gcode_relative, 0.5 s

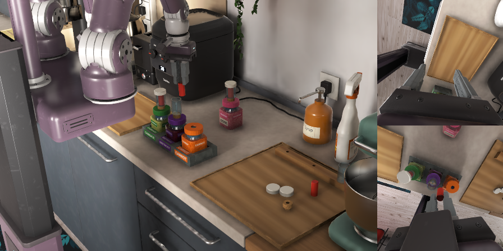R 416 27 247, 2 -1 -100, 52 -86 1, 19. L 323 381 179, -1 -1 -100, 99 16 -1, 69. Base. Camera -495 -1311 914, 51 73 -46, 81 -59 -5

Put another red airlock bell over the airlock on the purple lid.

T1 G91 G1 X-5.7 Y20.0 Z-13.3 A-0.1 B-0.2 C2.7 S15.7
